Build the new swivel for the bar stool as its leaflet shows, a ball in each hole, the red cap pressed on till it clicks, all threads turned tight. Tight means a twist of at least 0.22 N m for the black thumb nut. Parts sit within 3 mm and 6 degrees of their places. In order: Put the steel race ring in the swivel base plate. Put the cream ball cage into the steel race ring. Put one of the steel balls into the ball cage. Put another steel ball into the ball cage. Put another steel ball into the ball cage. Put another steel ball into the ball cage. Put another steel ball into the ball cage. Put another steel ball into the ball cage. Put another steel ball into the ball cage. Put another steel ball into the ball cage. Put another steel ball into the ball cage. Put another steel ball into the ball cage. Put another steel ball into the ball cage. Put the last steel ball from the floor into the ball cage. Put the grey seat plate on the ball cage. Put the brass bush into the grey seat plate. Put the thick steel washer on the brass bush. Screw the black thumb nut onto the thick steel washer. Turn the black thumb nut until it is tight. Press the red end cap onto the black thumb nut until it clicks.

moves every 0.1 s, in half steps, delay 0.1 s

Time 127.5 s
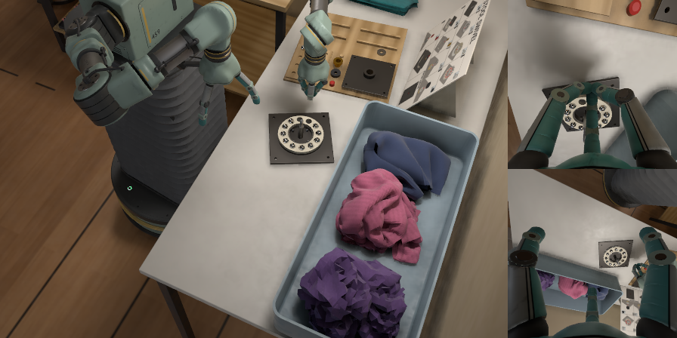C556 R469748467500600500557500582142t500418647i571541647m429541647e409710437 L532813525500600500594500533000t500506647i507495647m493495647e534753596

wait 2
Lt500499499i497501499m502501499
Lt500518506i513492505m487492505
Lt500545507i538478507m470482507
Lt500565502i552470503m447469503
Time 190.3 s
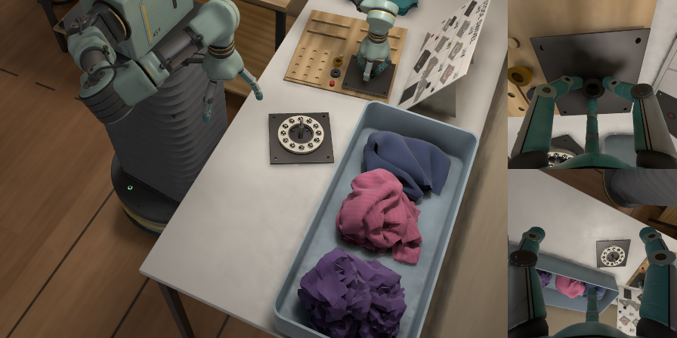C556 R471748469500600500555500583142t500418647i571541647m429541647e411710438 L583822554500600500599500510034t500527647i522487647m481489647e534752605

Lt500492497i490506496m507504496
Lt500481492i477513487m520511488
Lt500476490i472517483m525515483
L497492502
L497478502t500478490
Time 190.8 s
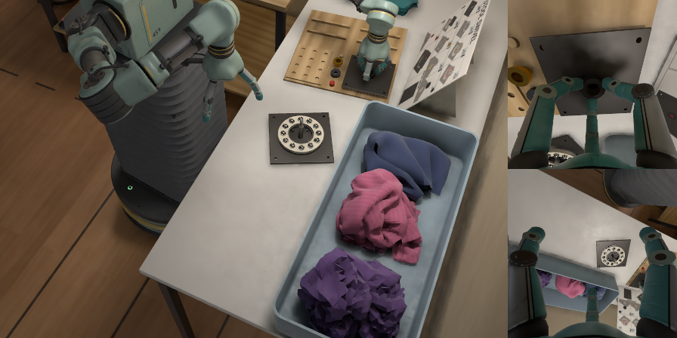C556 R471748469500600500556500583142t500418647i571541647m429541647e411710438 L583823554500600500599500510029t500524646i519488646m483489646e534752605

L492458498t500477489i473517483m525516483
L475428488498496501500t500475487i470519479m528517480
L451406478497492499500t500472485i468521476m531519477
L420406465500488500500t500470484i466522474m532520475
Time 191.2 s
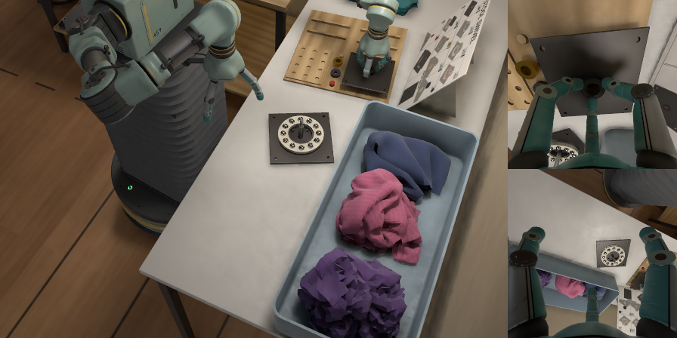C556 R472748469500600500555500583142t500418647i571541647m429541647e411710438 L580814553500600500599500512029t500524646i519488646m483489646e534747608

L398422453500486500500
Re506502501 L382446445500486500500i467522474e501490497
L380462441500486500500e501500487
L378470438500486500500e501504473
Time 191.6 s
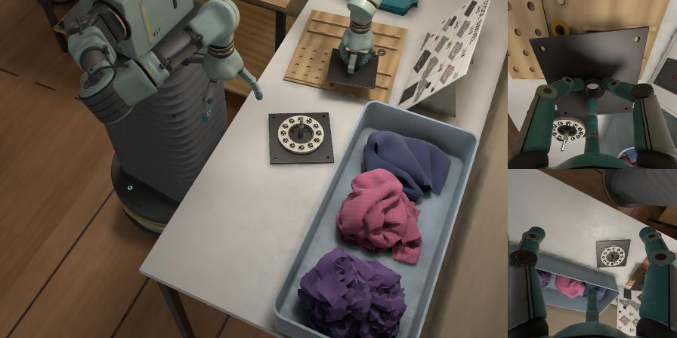C556 R471748469500600500556500583142t500418647i571541647m429541647e411710438 L561804544501600500598499521028t500524646i519488646m483490646e534744610

L383470435500486500500e501500458
L392470424501486502500e498498436
L405472410501486502500e495496414
L417472397499486503500e489496399
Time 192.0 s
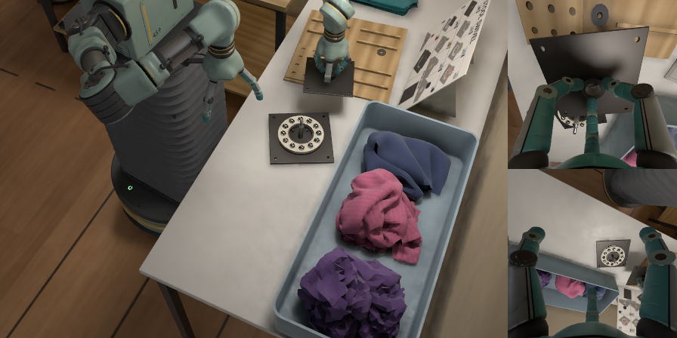C556 R471748469500600500555500583142t500418647i571541647m429541647e411710438 L542801531500600500596499529028t500524646i519488646m483490646e534744601

L426472388498486501500i468523475e482494389
L433474384500486500500e474494380
L435476384500486500500e466494376
L440486391499486498500e462500383
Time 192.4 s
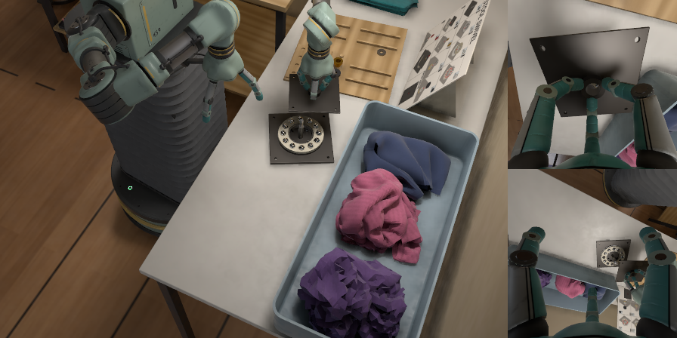C556 R471748469500600500556500583142t500418647i571541647m429541647e411709438 L530798510500600501593500537028t500525646i519488646m483490646e530743581

L445502405499488498500e460508399
L462528434499492498500e469520429
L477552463e479536459
L491568487498498501500e489550483
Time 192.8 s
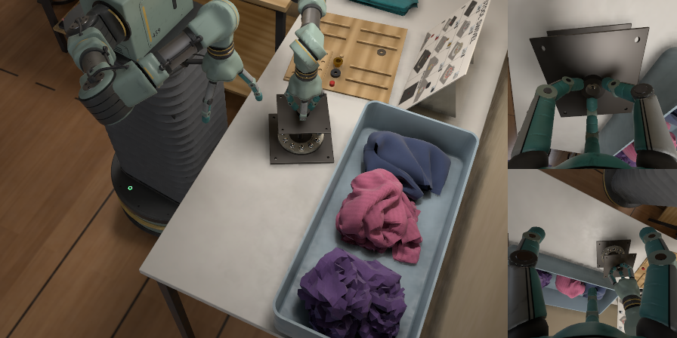C556 R471749469500600500555500583142t500418647i571541647m429541647e411710438 L523802496500600501591499542028t500525646i519488646m483490646e524746567

L497572499e492554488
L499558503i468524475e493546497
L498538504e495528496
L498516504
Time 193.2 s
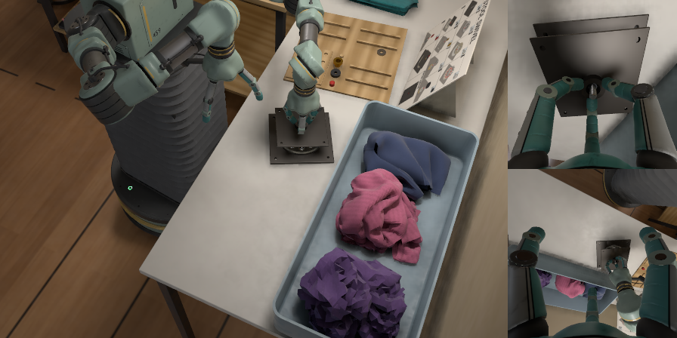C556 R471748469500600500556500583142t500418647i571541647m429541647e411709438 L523815496500600500590500543028t500525646i519489646m484490646e523754567

hold
hold
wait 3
L499490503
hold
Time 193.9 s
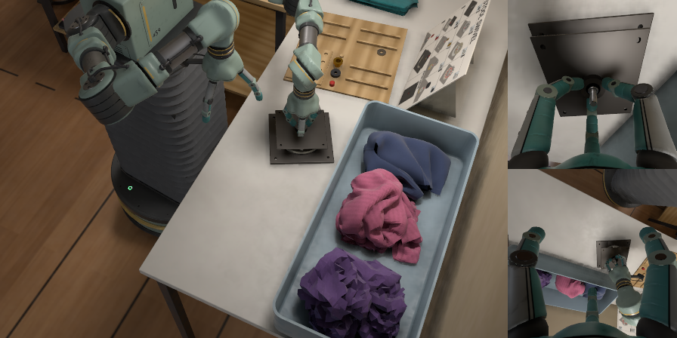C556 R471748469500600500556500583142t500418647i571541647m429541647e411710438 L523816496500600500590500543028t500525646i520489646m484490646e524755567

L501490504
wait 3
L498492501i468524474m530521475
L497494499502498499500
L497496499
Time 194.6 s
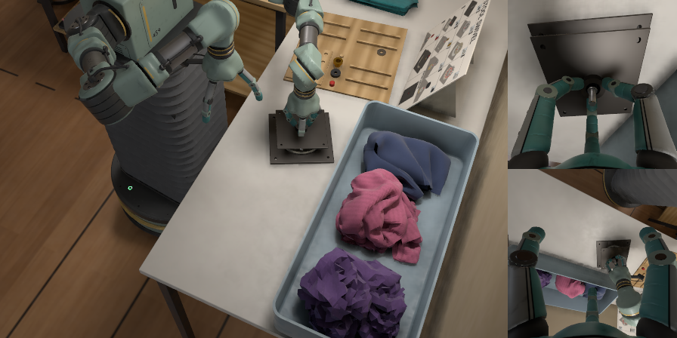C556 R471748469500600500555500583142t500418647i571541647m429541647e411710438 L523816496500600500590500543028t500525646i520489646m484490646e524755567

L497496499
L498498501
L498500501
L498502504
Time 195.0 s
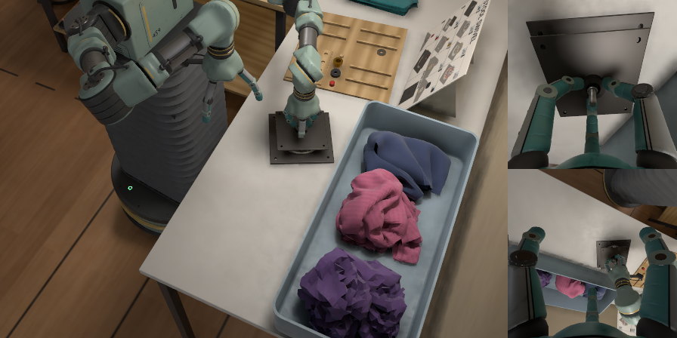C556 R471748469500600500555500583142t500418647i571541647m429541647e411710438 L523817496500600501590500544028t500525646i520489646m484490646e523755566

L498500504
L498498504
hold
Lm529520476
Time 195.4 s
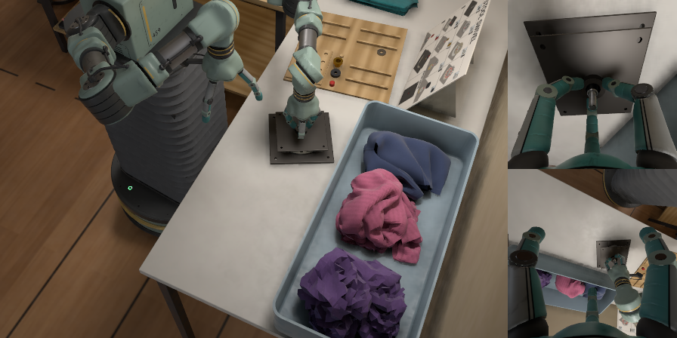C556 R471748469500600500555500583142t500418647i571541647m429541647e411710438 L523818496500600501590499544028t500525646i520489646m484490646e523756566

hold
hold
L498494501
hold
L496494501
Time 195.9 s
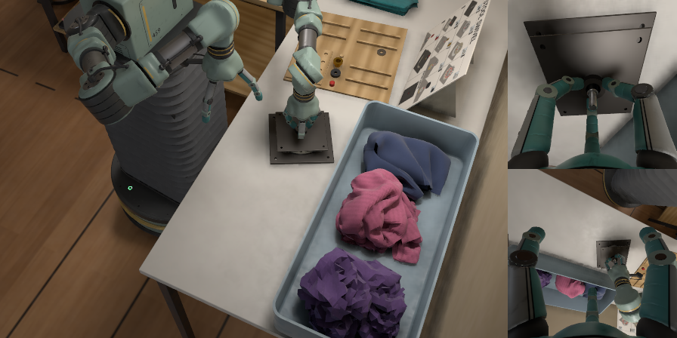C556 R471748469500600500555500583142t500418647i571541647m429541647e411710438 L523818496500600501590499544028t500525646i520489646m484490646e523756566

hold
hold
hold
L498496501497502499500
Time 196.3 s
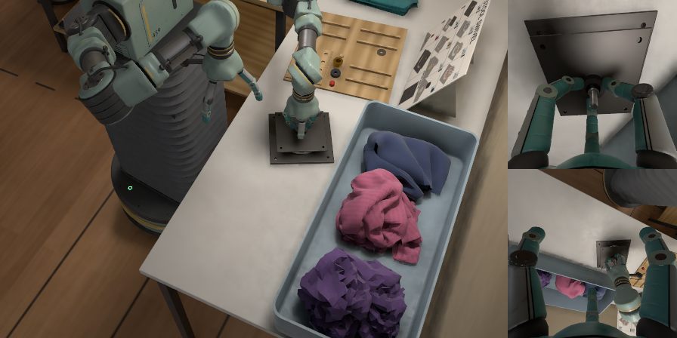C556 R471748469500600500555500583142t500418647i571541647m429541647e411710438 L522818495500600501590499544028t500525646i520489646m484490646e523756566

hold
hold
hold
hold
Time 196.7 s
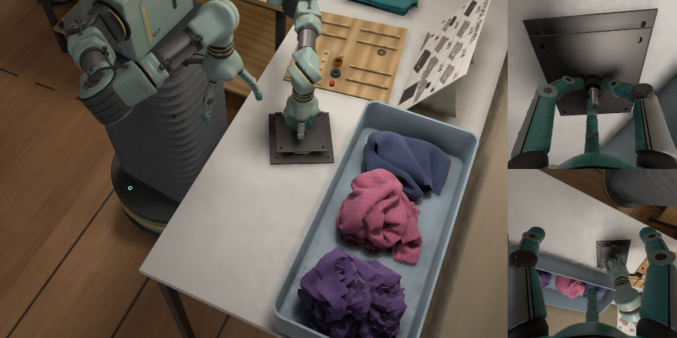C556 R471748469500600500555500583142t500418647i571541647m429541647e411710438 L522818495501600500590499543028t500525646i520489646m484490646e523756566

L499492503500500500500t501470483m529521477
hold
hold
hold
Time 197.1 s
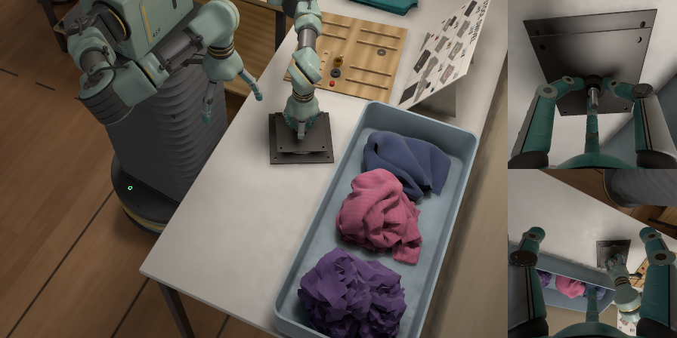C556 R471748469500600500556500583142t500418647i571541647m429541647e411710438 L522818495501600501590499543028t500525646i520489646m484490646e523756566

hold
hold
L498492504500500500500
hold
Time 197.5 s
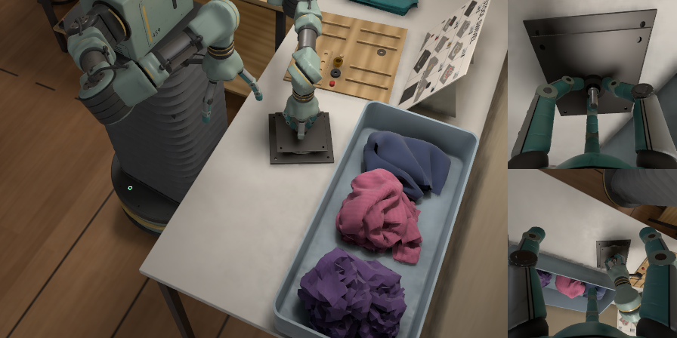C556 R471748469500600500555500583142t500418647i571541647m429541647e411710438 L522818495501600501590499543028t500525646i520489646m483490646e523756566

hold
hold
hold
hold
